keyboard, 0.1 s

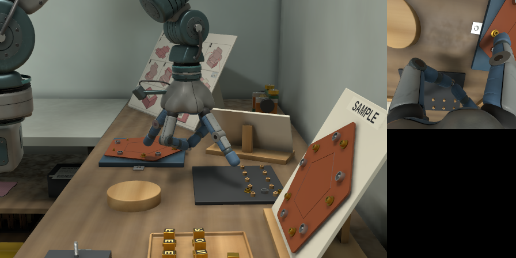R -12 308 962, 1 100 0, 63 -1 78, 6, tips 0 -12 128, 116 0 145, 0 12 127, -117 0 145. Base. Camera 358, 0 26 97, 100 0 0

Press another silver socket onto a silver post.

> a16 w17 q2 x2
